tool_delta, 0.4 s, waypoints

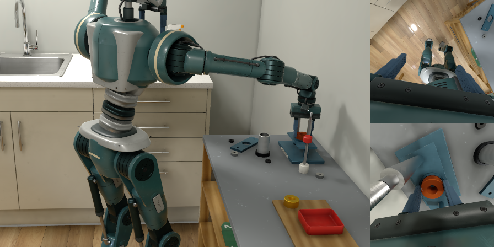R 491 718 1815, 1 100 -1, -100 1 8, 47. L -119 356 1991, 0 100 0, 72 0 -69, 110. Base. Camera 1626, 1 36 93, 100 -4 0

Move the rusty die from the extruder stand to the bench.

R501503455500500500490 B500500500
